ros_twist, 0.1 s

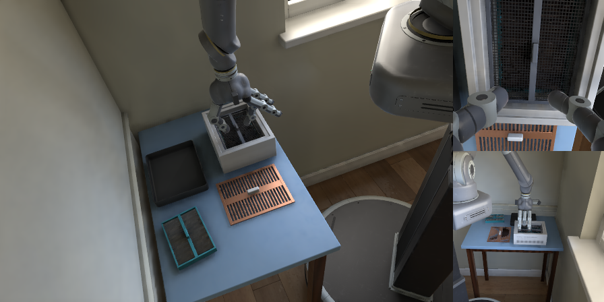R 518 35 131, 0 0 -100, -76 -65 0, 45, tips 0 -35 176, 30 124 157, 0 33 178, -30 124 157. Base. Camera 151 670 806, 38 -57 -73, -90 -39 -17

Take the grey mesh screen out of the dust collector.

twist: {linear: {x: 0.057, y: -0.088, z: 0.001}, angular: {x: 0.00, y: 0.00, z: 0.00}}
gripper: {position: 0.044}
thumb: {thumb_x: 0.000, thumb_y: 0.000, thumb_z: 0.000}
index: {index_x: 0.000, index_y: 0.000, index_z: 0.000}
middle: {middle_x: 0.000, middle_y: 0.000, middle_z: 0.000}
ring: {ring_x: 0.000, ring_y: 0.000, ring_z: 0.000}
cmd_vel: {linear: {x: 0.000, y: 0.000}, angular: {z: 0.00}}
